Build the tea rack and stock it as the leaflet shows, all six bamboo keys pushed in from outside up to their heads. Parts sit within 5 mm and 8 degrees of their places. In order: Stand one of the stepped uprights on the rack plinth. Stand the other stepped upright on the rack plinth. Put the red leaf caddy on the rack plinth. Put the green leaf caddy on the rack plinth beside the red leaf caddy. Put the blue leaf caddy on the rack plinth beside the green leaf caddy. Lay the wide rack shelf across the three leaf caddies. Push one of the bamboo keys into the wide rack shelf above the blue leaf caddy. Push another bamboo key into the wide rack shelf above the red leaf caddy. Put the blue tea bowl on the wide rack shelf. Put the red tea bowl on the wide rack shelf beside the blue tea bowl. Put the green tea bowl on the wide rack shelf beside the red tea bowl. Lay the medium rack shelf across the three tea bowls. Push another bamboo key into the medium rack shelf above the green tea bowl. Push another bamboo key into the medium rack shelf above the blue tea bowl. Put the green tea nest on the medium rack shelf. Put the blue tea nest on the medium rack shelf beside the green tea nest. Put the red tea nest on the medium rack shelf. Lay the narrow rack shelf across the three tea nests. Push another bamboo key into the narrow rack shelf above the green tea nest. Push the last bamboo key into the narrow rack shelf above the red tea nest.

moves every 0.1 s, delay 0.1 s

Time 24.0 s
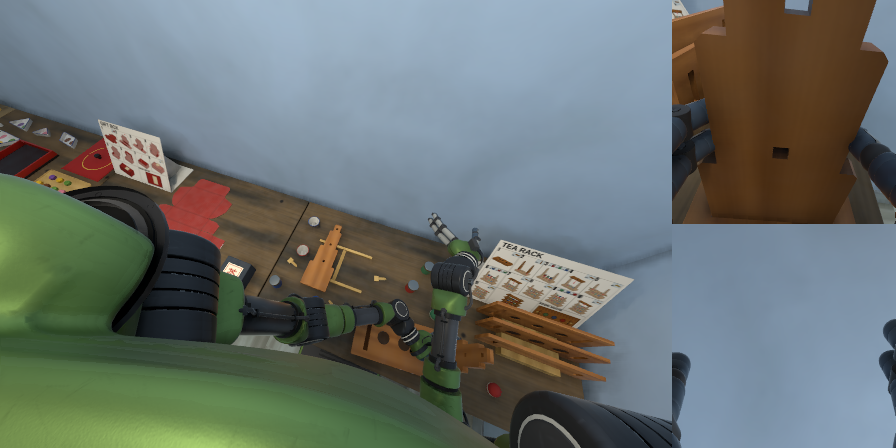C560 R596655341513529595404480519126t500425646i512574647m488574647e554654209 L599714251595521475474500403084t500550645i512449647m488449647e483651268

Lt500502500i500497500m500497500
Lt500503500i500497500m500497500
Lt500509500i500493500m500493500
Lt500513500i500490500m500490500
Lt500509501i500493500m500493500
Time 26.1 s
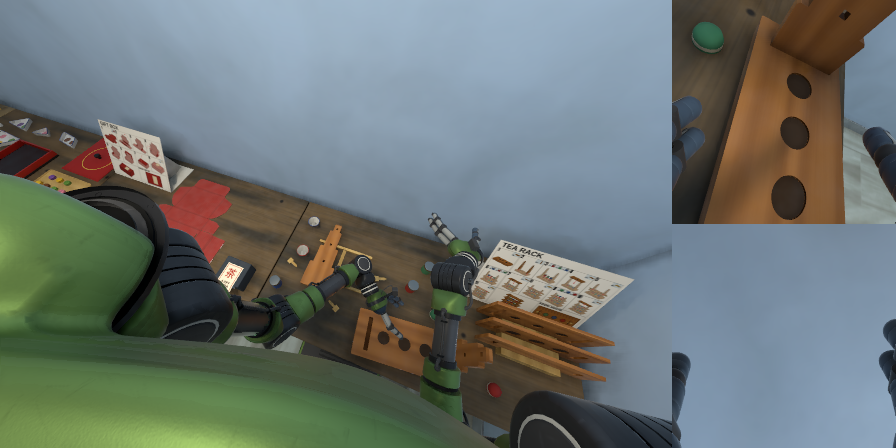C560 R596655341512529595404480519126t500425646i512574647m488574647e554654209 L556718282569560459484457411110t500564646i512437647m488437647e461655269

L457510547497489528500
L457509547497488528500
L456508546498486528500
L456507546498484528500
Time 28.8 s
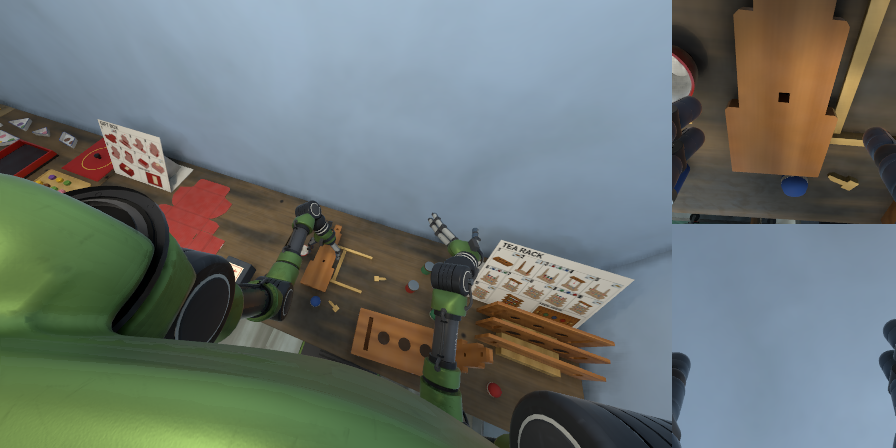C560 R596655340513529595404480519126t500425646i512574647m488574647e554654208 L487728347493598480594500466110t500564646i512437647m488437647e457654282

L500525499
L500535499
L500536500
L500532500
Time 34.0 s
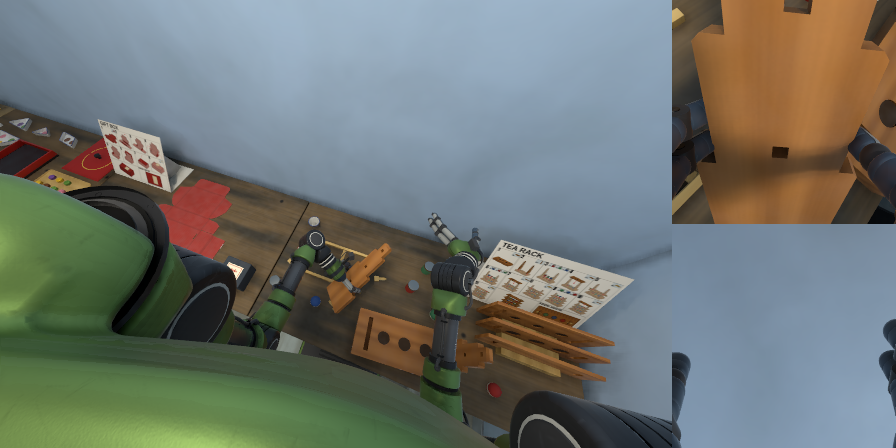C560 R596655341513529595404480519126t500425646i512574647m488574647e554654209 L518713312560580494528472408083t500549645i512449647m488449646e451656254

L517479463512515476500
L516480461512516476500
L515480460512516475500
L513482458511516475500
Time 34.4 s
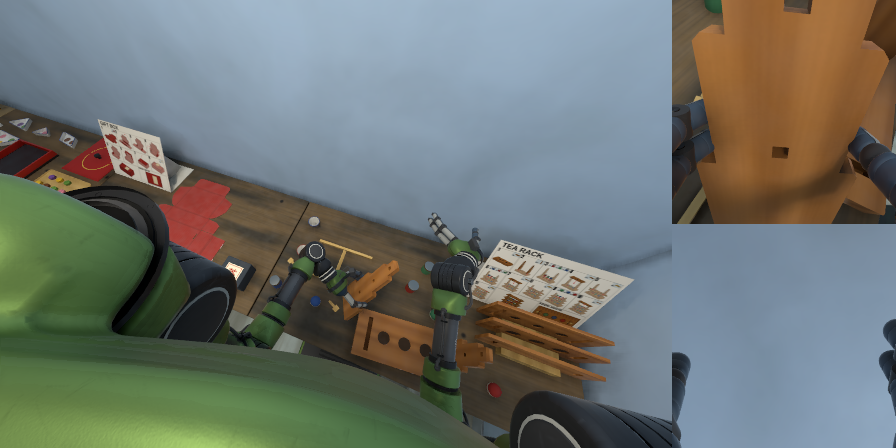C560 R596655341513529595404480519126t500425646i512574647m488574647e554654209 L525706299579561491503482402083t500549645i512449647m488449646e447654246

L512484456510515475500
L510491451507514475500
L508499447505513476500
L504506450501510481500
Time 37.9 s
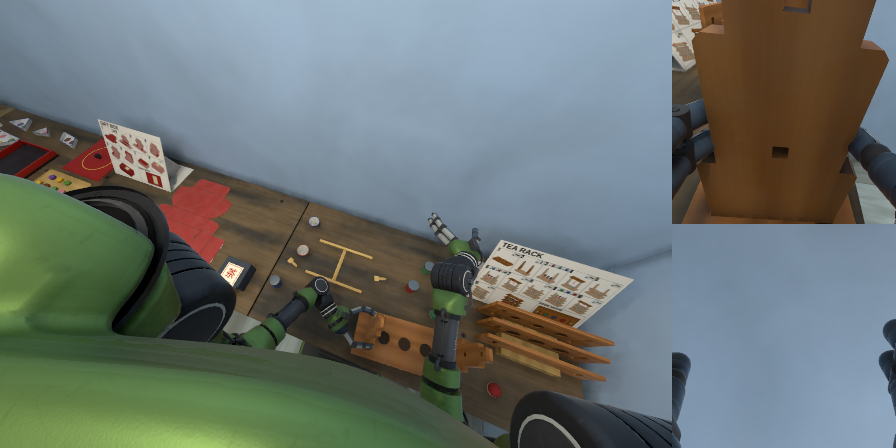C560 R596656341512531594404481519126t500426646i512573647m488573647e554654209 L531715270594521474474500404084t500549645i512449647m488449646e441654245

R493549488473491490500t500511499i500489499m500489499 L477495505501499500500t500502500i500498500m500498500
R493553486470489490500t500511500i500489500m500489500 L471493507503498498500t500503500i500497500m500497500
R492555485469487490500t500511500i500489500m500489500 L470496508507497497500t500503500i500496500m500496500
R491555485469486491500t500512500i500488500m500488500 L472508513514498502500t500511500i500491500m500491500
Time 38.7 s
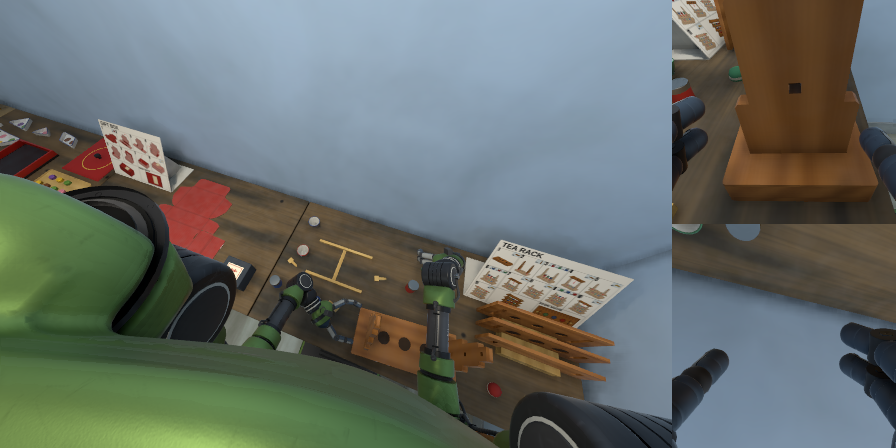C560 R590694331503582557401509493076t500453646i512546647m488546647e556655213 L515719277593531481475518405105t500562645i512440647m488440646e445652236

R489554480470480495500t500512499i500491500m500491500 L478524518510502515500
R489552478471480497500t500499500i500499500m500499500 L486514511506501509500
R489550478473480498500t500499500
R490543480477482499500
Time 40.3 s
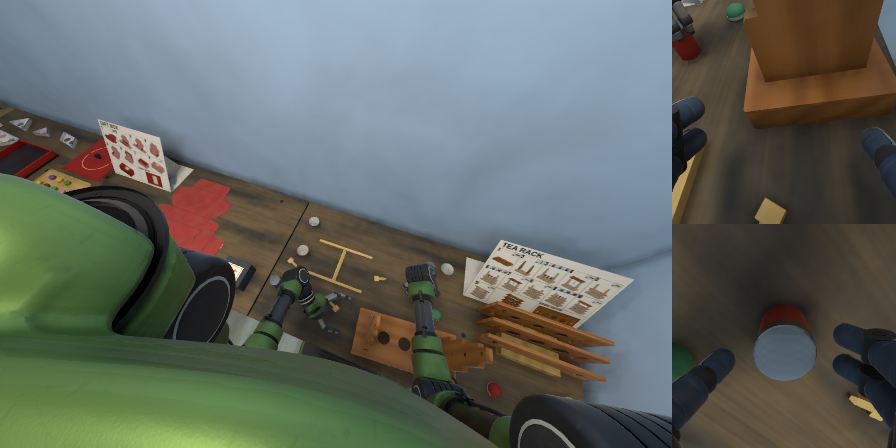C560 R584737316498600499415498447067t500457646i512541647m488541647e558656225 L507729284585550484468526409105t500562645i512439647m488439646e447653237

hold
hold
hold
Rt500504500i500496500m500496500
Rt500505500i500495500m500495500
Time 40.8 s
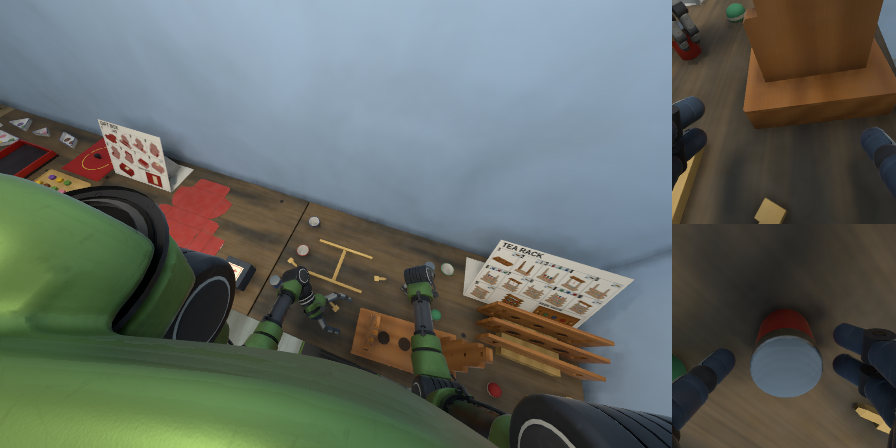C560 R584741316499600499415498447067t500457646i512541647m488541647e558656227 L507729284585550484468526409105t500562645i512439647m488439646e447653237

Rt500505500i500495500m500495500
Rt500505500i500495500m500495500
Rt500505500i500495500m500495500
Rt500505500i500495500m500495500
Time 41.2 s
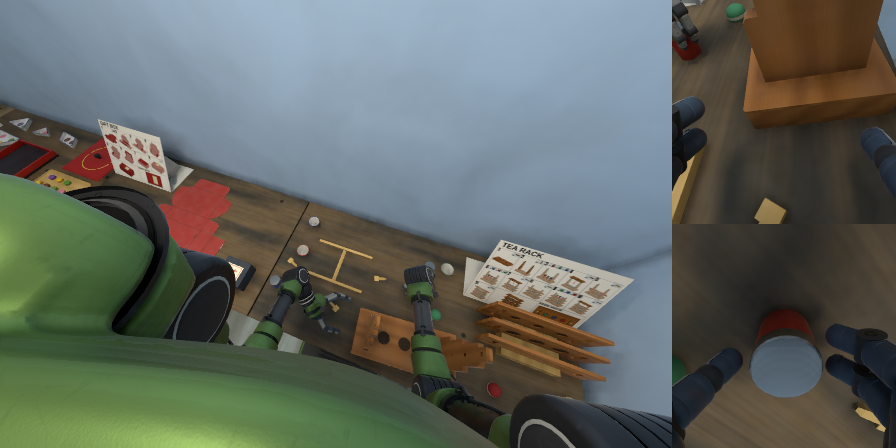C560 R584741316499600499415498447055t500463646i512535647m488535647e558656226 L507729284585550484468526409105t500562645i512439647m488439646e447653237

Rt500505500i500495500m500495500
Rt500505500i500495500m500495500
Rt500506500i500494500m500494500
Rt500506500i500494500m500494500
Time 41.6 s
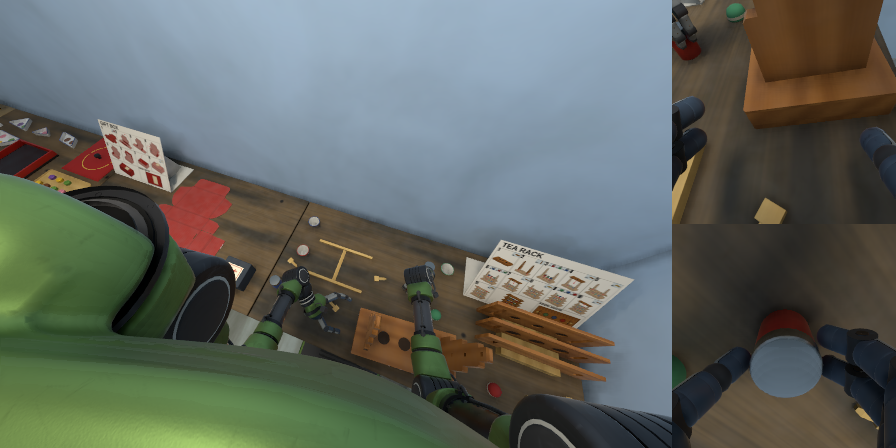C560 R584741316499600499415498447043t500469646i512530647m488530647e558656226 L507729284585550484468526409105t500562645i512439647m488439646e447653237

Rt500506500i500494500m500494500
Rt500502499i500498499m500498499
Rt500505498i500496498m500496498
Rt500509497i500494498m500494498
R500498499t500510497i500493498m500493498
R500491499
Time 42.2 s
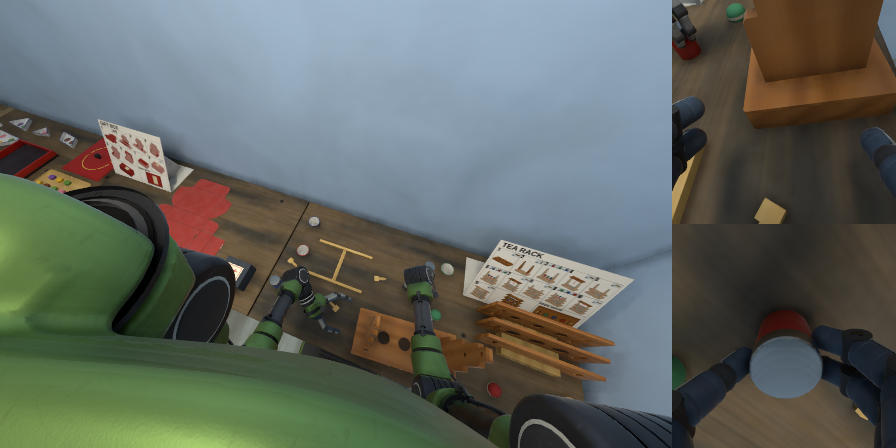C560 R584741316499600499415498447037t500473645i512527646m488527646e558656226 L507729284585550484468526409105t500562645i512439647m488439646e447653237

R500482499
R500477500t500508498
R500477500
R499484499
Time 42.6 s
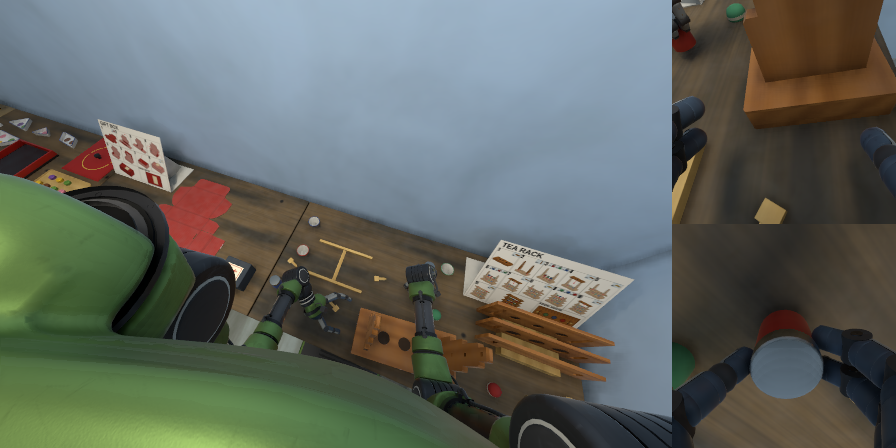C560 R584735316499600499415498447037t500473645i512527646m488527646e558656225 L507729284585550484468526409105t500562645i512439647m488439646e447653237

R499492499
hold
hold
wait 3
R501499500
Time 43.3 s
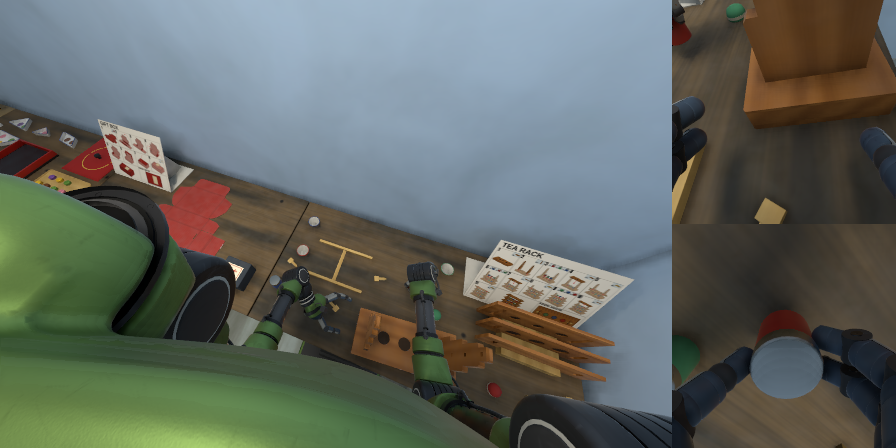C560 R584732316499600499415498447037t500473645i512527646m488527646e558656224 L507729284585550484468526409105t500562645i512439647m488439646e447653237

hold
hold
hold
R491497488501494500500
R483493476501489500500
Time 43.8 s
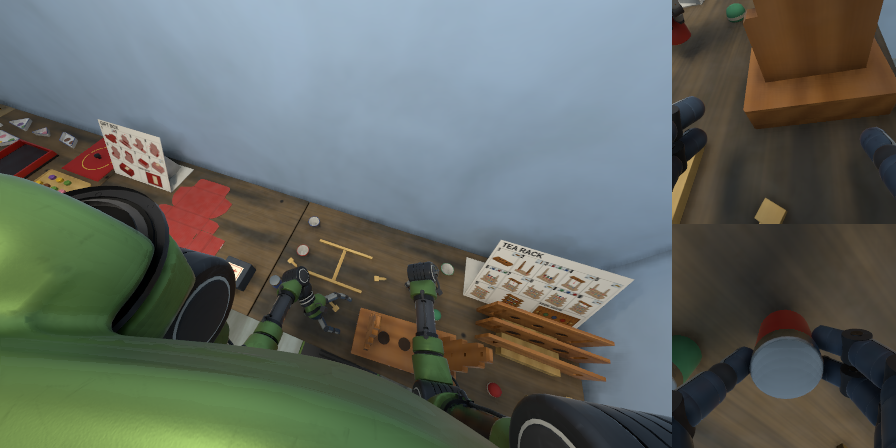C560 R584732316499600499415498447037t500473645i512527646m488527646e558656224 L507729284585550484468526409105t500562645i512439647m488439646e447653237

R474489462503483500500
R469486456504480501500
R467486452504478501500
R467485451504478501500
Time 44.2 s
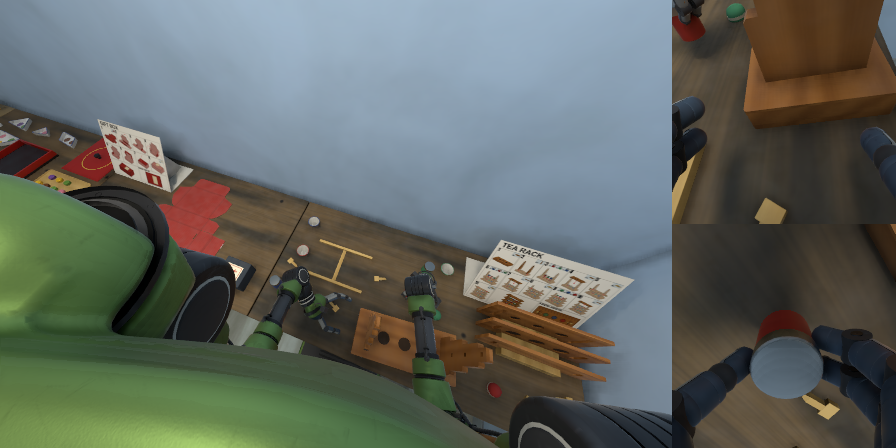C560 R577729305498600501426500433037t500473645i512527646m488527646e556654209 L507729284585550484468526409105t500562645i512439647m488439646e447653237

R467487451504478501500
R466488451503478502500
R466491451502476501500
R465494452500473500500
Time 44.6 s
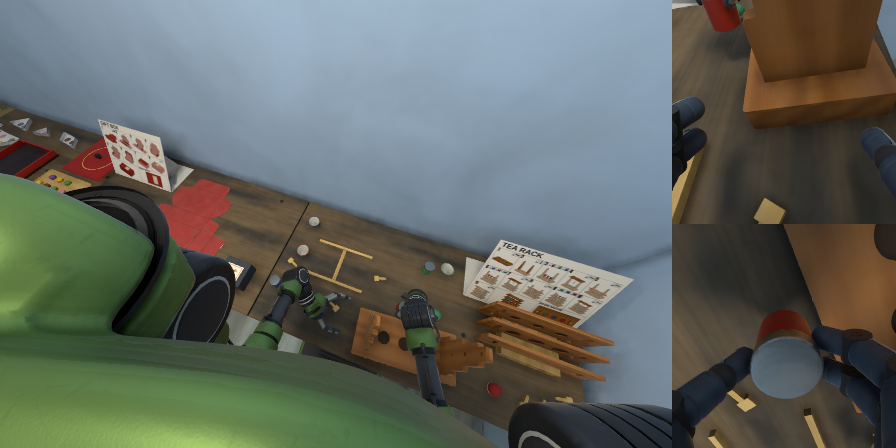C560 R565725289497600505446503416037t500473645i512527646m488527646e558648187 L507729284585550484468526409105t500562645i512439647m488439646e447653237

R465499456497470498500
R467504461495469497500
R472509468495472497500
R479511476496477498500
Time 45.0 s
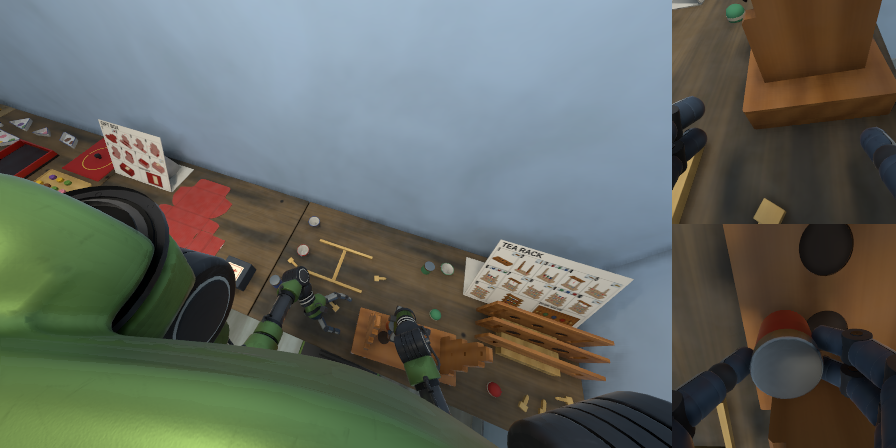C560 R553723273498600502478502402037t500473645i512527646m488527646e571640176 L507729285585550484468526409105t500562645i512439647m488439646e447653238

R487508485497486499500
R493504493
hold
hold
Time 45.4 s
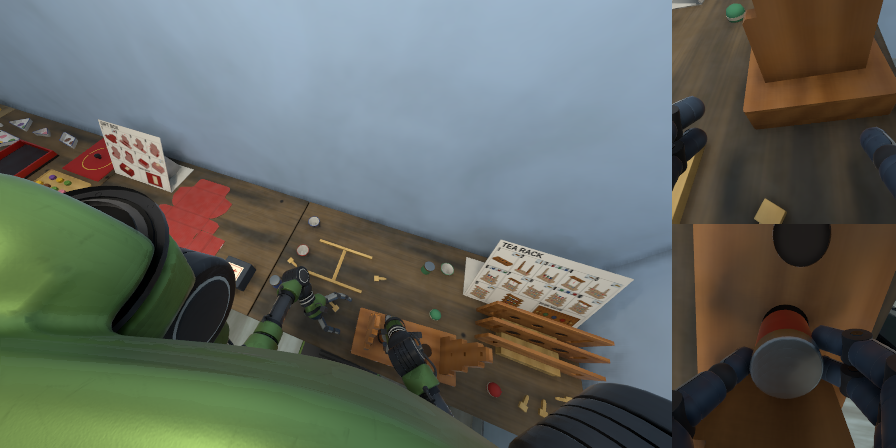C560 R548726266500600498499498400037t500473645i512527646m488527646e580639176 L507729284585550484468526409105t500562645i512439647m488439646e447653237

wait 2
R500500500
hold
R499500501
R499500501
hold
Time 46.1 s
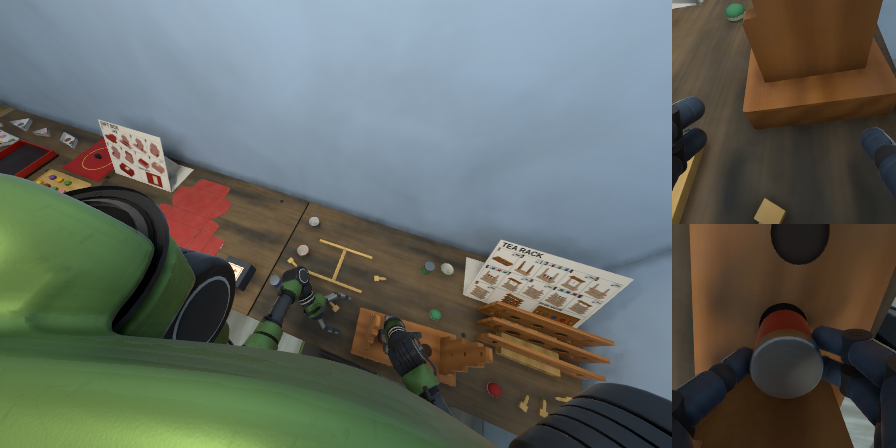C560 R548727266500600498499498400037t500473645i512527646m488527646e580639176 L507729284585550484468526409105t500562645i512439647m488439646e447653237

R500500500
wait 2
R500504500
R499509500
R499511500
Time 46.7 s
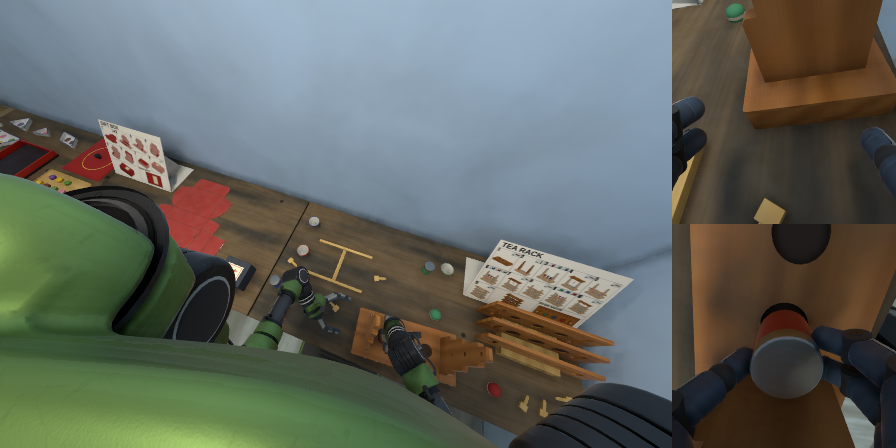C560 R548727266500600498499498400037t500473645i512527646m488527646e579639176 L507729284585550484468526409105t500562645i512439647m488439646e447653237

R499511500
R500509500
R500508499
R500505499
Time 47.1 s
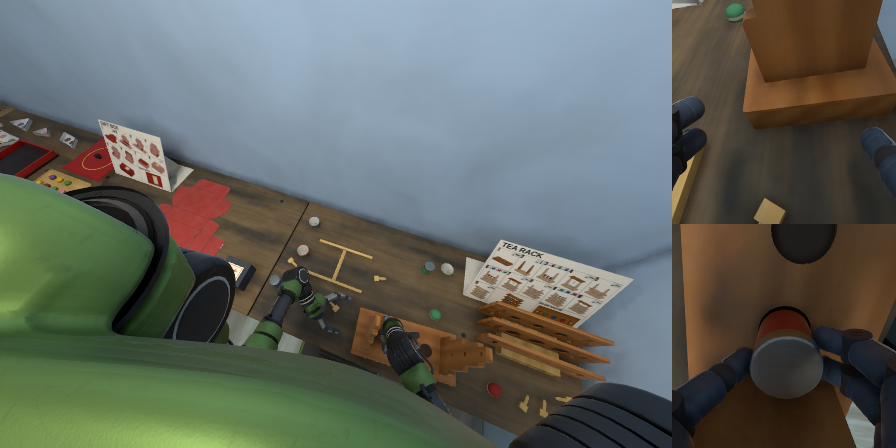C560 R547731266500600498499498400037t500473645i512527646m488527646e579640178 L507729284585550484468526409105t500562645i512439647m488439646e447653237

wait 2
R500501500t500506499i500495499m500495499
Rt500502500i500498500m500498500
Rt500499500i500501500m500501500
Rt500498500i500502500m500502500
Rt500497500i500503500m500503500
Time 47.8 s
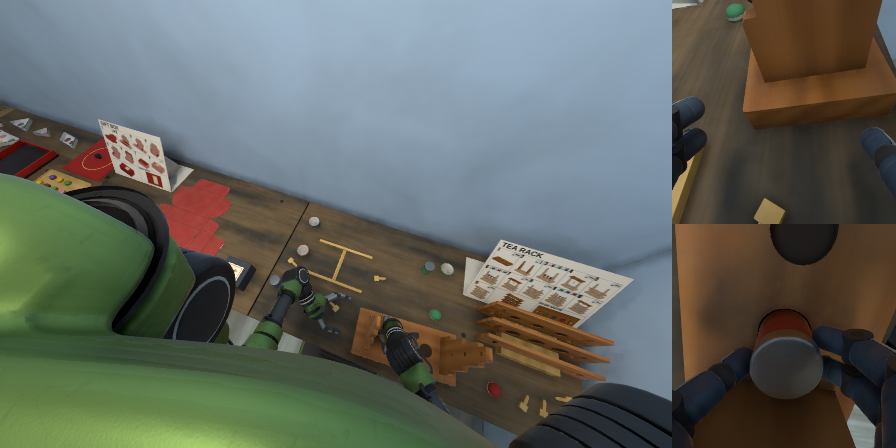C560 R547732266500600498499498400039t500472645i512528647m488528647e579640178 L507729284585550484468526409105t500562645i512439647m488439646e447653238

Rt500496500i500504500m500504500
Rt500488500i500512500m500512500
Rt500488500
Ri500509500m500509500
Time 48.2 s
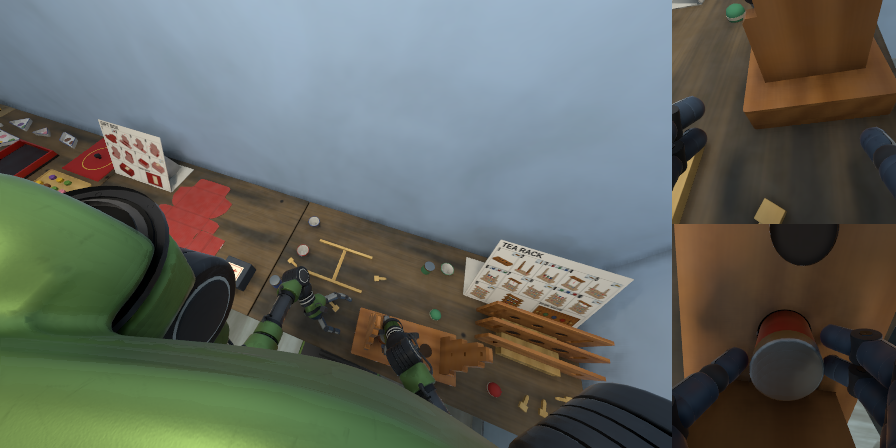C560 R547732266500600498499498400054t500464645i512535647m488535647e579640178 L507729284585550484468526409105t500562645i512439647m488439646e447653237

hold
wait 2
R500497500
R500484500
R500469500499501501500
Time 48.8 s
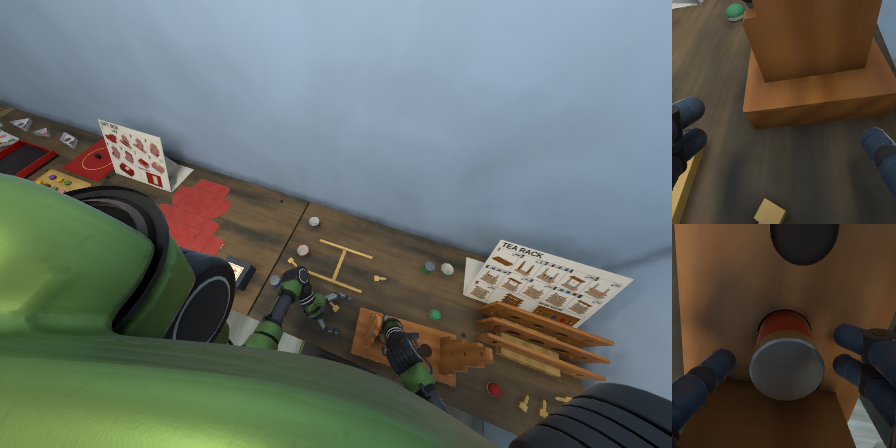C560 R547732266500600498499498400066t500458645i512541647m488541647e579640178 L507729284585550484468526409105t500562645i512439647m488439646e447653237

R502464502498507503500
R506469507498515506500
R517481520499523505500
R529490535501527503500
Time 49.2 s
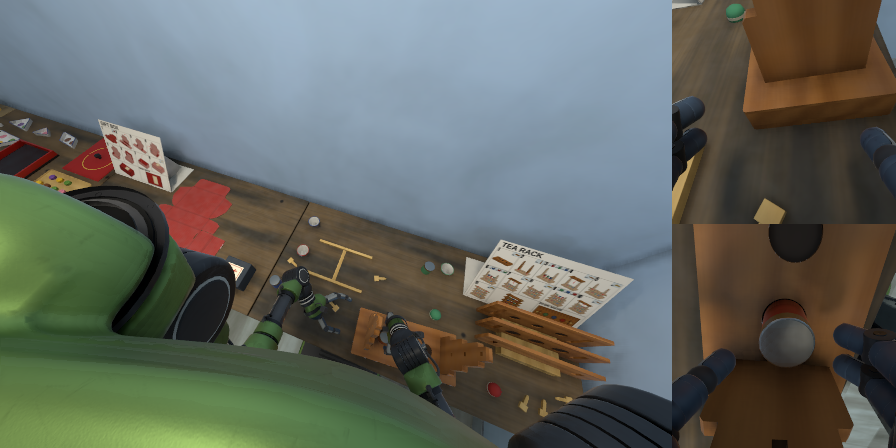C560 R548722267496600497492496400066t500458645i512541647m488541647e576638174 L507729284585550484468526409105t500562645i512439647m488439646e447653237

R538499547502525498500
R542504552502520495500
R543507554501516493500
R543508554500513493500
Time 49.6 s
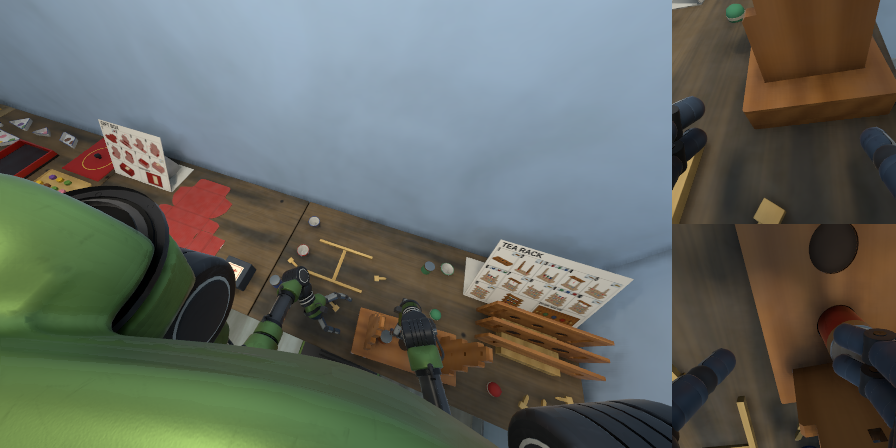C560 R560720281495600500463498407066t500458645i512541647m488541647e560645181 L507729285585550484468526409105t500562645i512439647m488439646e448653238

R543509554500511494500
R543509553499510494500
R542508553499509496500
R542507553499509497500
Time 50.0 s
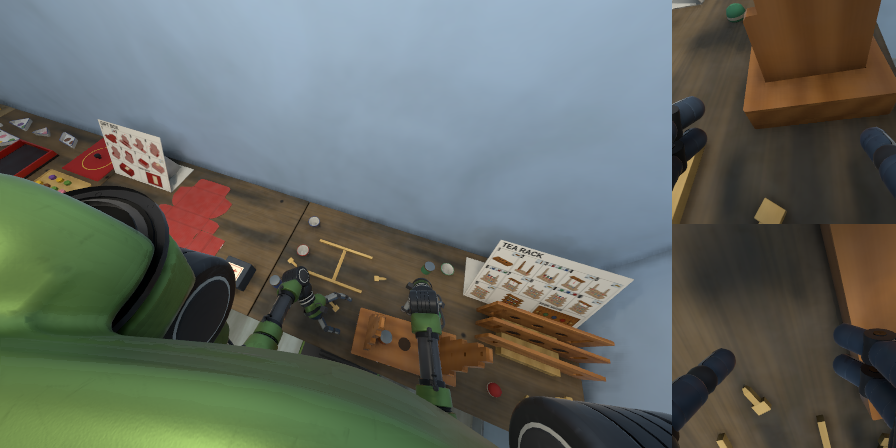C560 R575723300501600499449500414066t500458645i512541647m488541647e555653201 L507729284585550484468526409105t500562645i512439647m488439646e447653237

R543507553499509498500
R544506552499509499500
R544505551500509501500
R543503549501509503500
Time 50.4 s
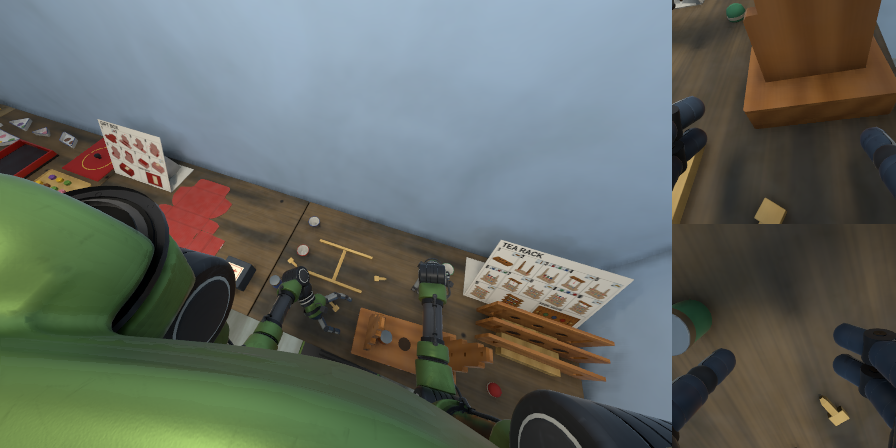C560 R590726319503600497440500420066t500458645i512541647m488541647e557656224 L507729284585550484468526409105t500562645i512439647m488439646e447653237

R538501543501508503500
R531500534501506503500
R519499521
hold
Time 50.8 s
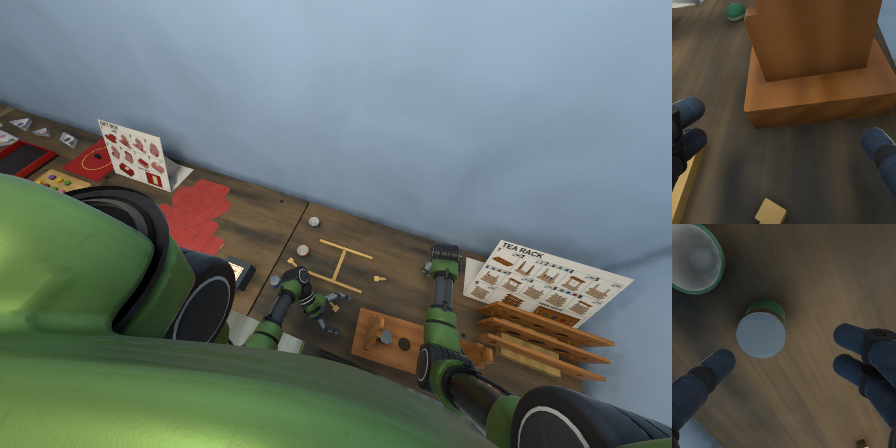C560 R603727335499600497433497426066t500458645i512541647m488541647e564654243 L507729284585550484468526409105t500562645i512439647m488439646e447653237

R502499501501501500500
hold
hold
R500510499
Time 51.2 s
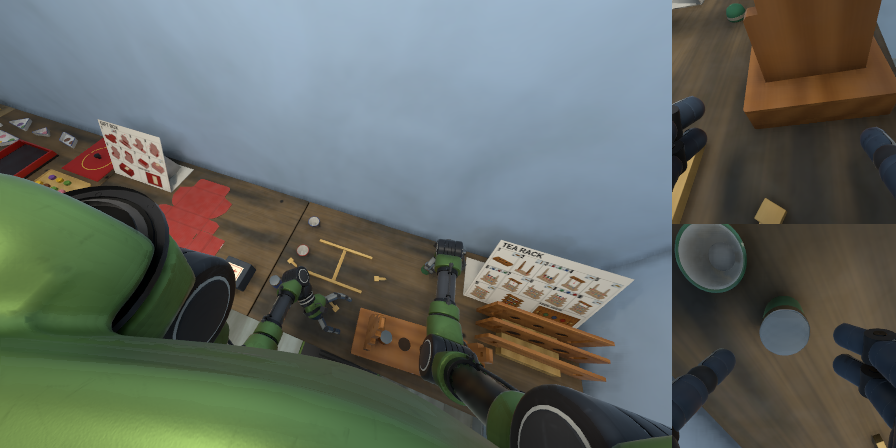C560 R606727337498600498431497427066t500458645i512541647m488541647e565653246 L507729284585550484468526409105t500562645i512439647m488439646e447653237

R500520499
R500526499
R500526499
R499524499
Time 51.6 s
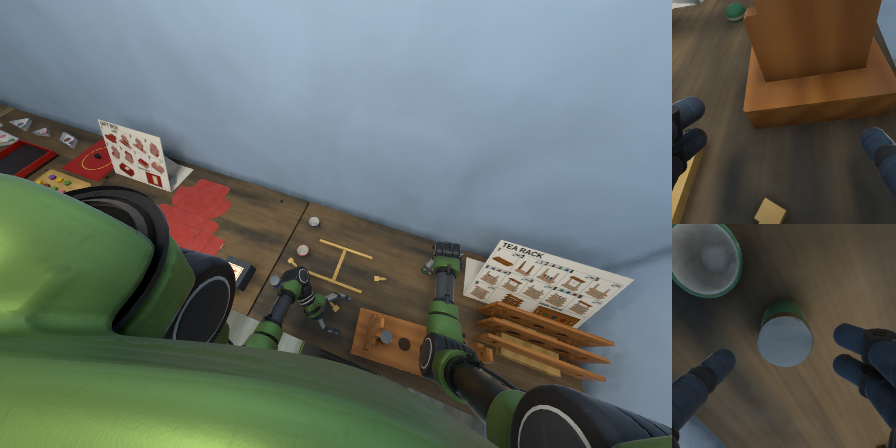C560 R606733337498600498431497427066t500458645i512541647m488541647e566653247 L507729284585550484468526409105t500562645i512439647m488439646e447653237

R499520499
R499513499
hold
hold
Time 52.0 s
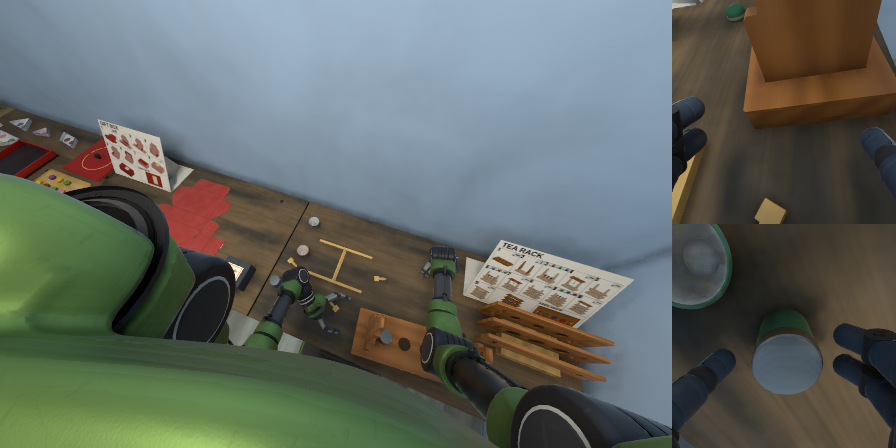C560 R606740337498600498431497427066t500458645i512541647m488541647e567652250 L507729284585550484468526409105t500562645i512439647m488439646e447653237

hold
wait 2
R500498499
hold
hold
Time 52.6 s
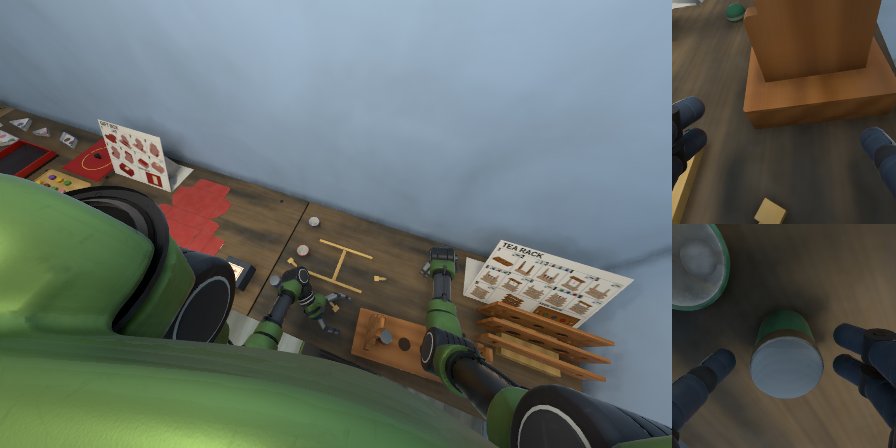C560 R605741337498600498431497427066t500458645i512541647m488541647e567652250 L507729284585550484468526409105t500562645i512439647m488439646e447653237

hold
Rt500504500i500496500m500496500
Rt500505500i500495500m500495500
Rt500505500i500495500m500495500
Rt500505500i500495500m500495500
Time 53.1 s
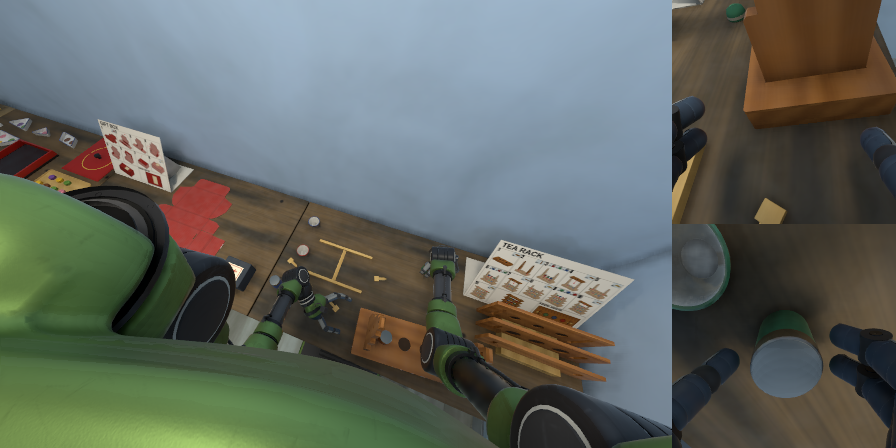C560 R606741337498600498431497427060t500461645i512538647m488538647e567652250 L507729284585550484468526409105t500562645i512439647m488439646e447653237

Rt500505500i500495500m500495500
Rt500505500i500495500m500495500
Rt500505500i500495500m500495500
Rt500505500i500495500m500495500
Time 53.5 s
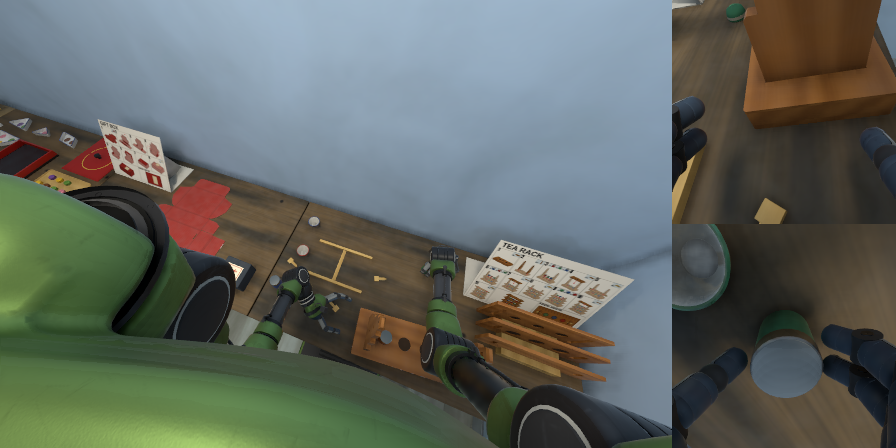C560 R606741337498600498431497427049t500467645i512533647m488533647e567652250 L507729284585550484468526409105t500562645i512439647m488439646e447653237

Rt500505500i500495500m500495500
Rt500505500i500495500m500495500
Rt500505500i500495500m500495500
Rt500499500i500495500m500499500
Rt500503499i500498499m500498499
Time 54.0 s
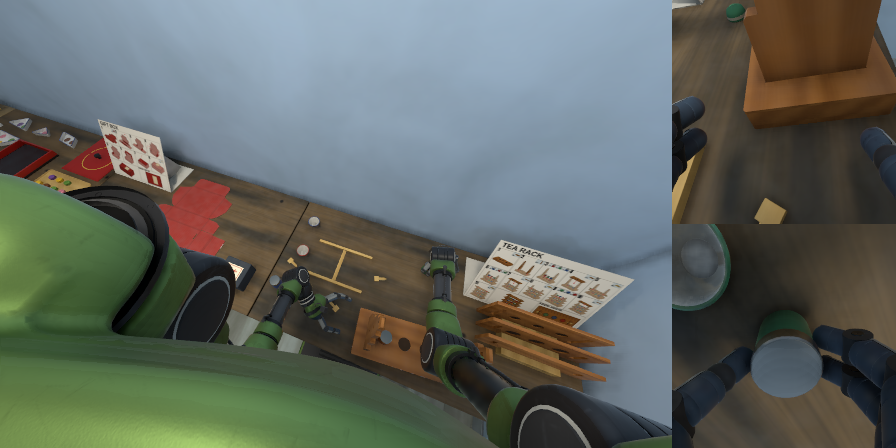C560 R606741337498600498431497427038t500472646i512527647m488528647e567652250 L507729284585550484468526409105t500562645i512439647m488439646e447653237

Rt500506498i500496498m500495498
R500498499t500510497i500495498m500493498
R500490499i500494499
R500482499
R500477499
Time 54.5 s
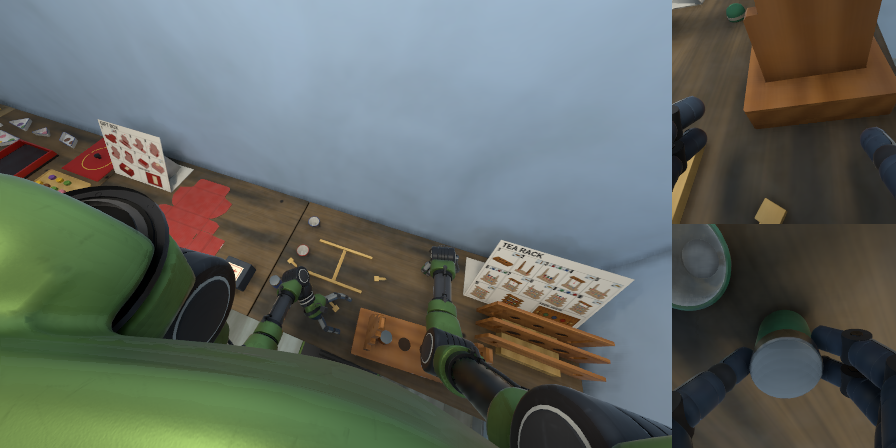C560 R606740337498600498431497427037t500473645i512527646m488527646e566652249 L507729284585550484468526409105t500562645i512439647m488439646e447653237

R499477499
R499484499
hold
hold
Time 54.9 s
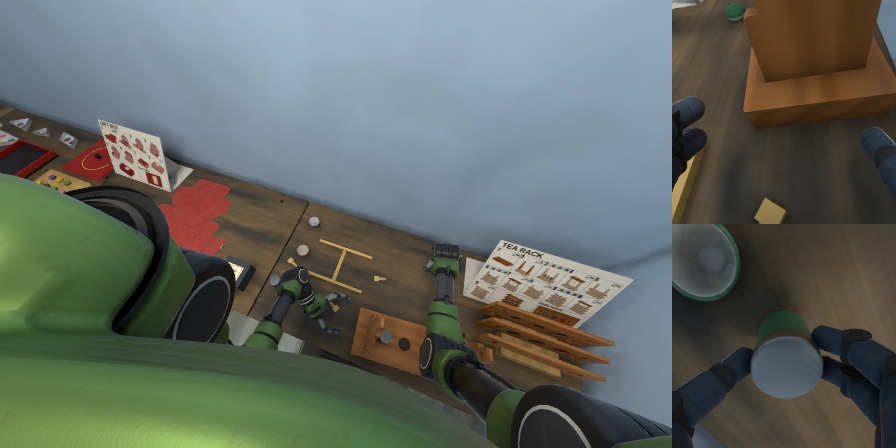C560 R606733337498600498431498427037t500473645i512527647m488527646e566653247 L507729284585550484468526409105t500562645i512439647m488439646e447653237

hold
R492498486499503499500
R483496470498506498500
R473494454498508497500
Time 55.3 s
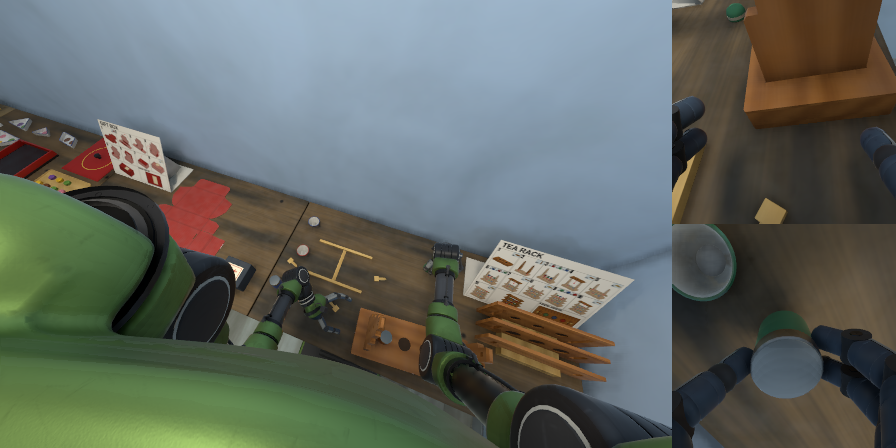C560 R604732334499600498430497429037t500473645i512527647m488527646e565653246 L507729284585550484468526409105t500562645i512439647m488439646e447653236

R469492446498510497500
R467491442498511497500
R467490441499511497500
R468490440499510497500
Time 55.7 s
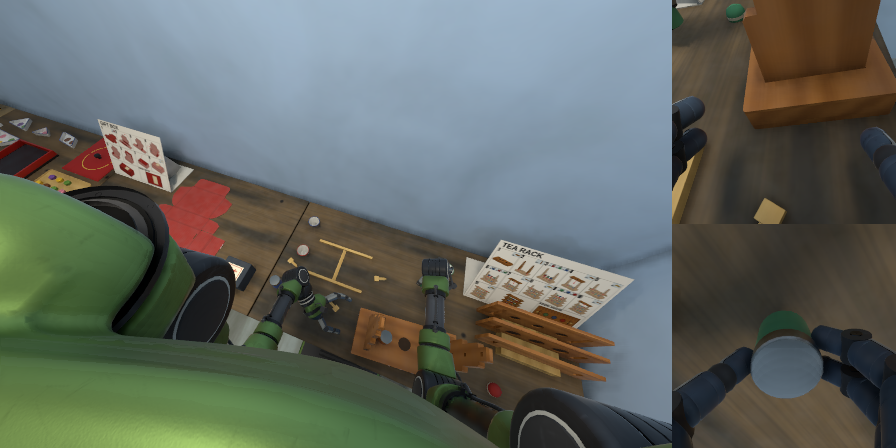C560 R594729316502600496422499438037t500473645i512527647m488527646e559656228 L507729284585550484468526409105t500562645i512439647m488439646e447653237

R469490440500508497500
R470489439500507497500
R471489438501506497500
R472491438
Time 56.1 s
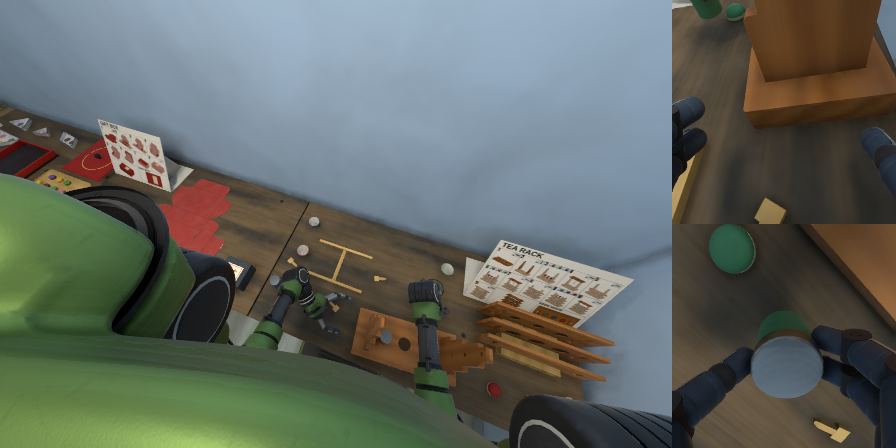C560 R583726295506600496416503446037t500473645i512527647m488527646e555654206 L507729284585550484468526409105t500562645i512439647m488439646e447653237

R473493438501503500500
R473498439501502502500
R473502441501502504500
R475507449501501506500
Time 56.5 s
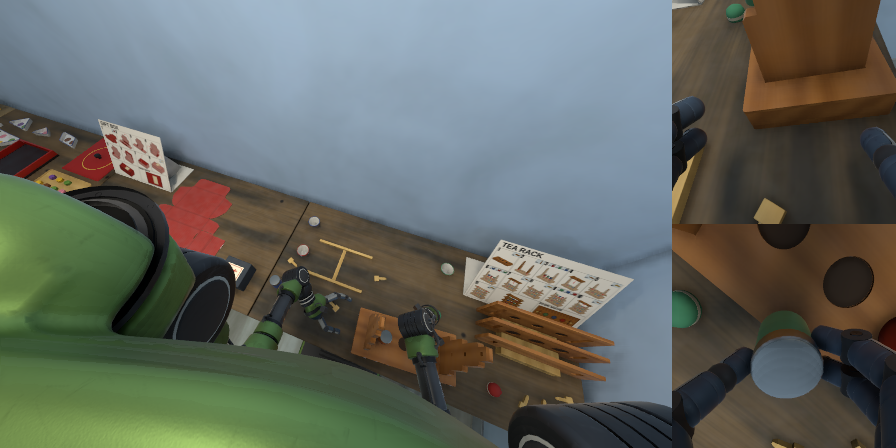C560 R574724273506600497414504449037t500473645i512527647m488527646e559647185 L507729284585550484468526409105t500562645i512439647m488439646e447653237

R480508460501501507500
R487507476501501506500
hold
R497501497
